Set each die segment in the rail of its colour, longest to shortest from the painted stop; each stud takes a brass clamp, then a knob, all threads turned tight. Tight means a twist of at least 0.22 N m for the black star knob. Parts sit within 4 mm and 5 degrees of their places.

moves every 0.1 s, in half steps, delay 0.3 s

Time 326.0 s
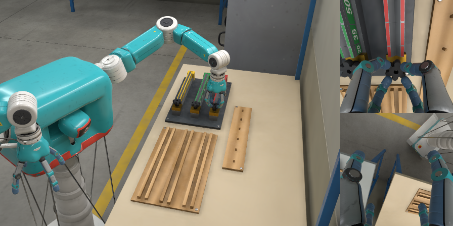C535 R409682442499600500565500576126t500427623i572500623m500572623r428500623e340650429 L546732604499600502596500529025t500518621i522500623m500480622r479500622e495665653

L501502502498608501500e499494498
L501502502498608501500
L501502502498608501500
L501502502499608503500
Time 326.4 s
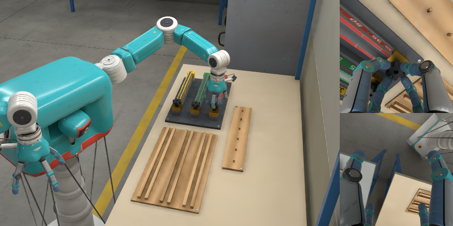C535 R409682442499600500565500576126t500427623i572500623m500572623r428500623e340650429 L546732604499600502586502449025t500518621i522500623m500480623r479500622e495665653

L501502502499608503500
L501502502498610501500
L501502502498610501500
L502502499499608503500
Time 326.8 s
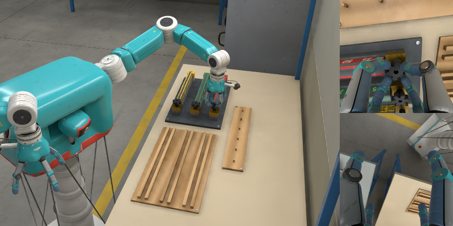C535 R409683442499600500565500576126t500427623i572500623m500572623r428500623e340650429 L546732605499600502521502402025t500518621i522500622m500480623r479500622e495665653

L502502499499608503500
L502502499498608501500
L500502500498608501500
L502502499498610501500
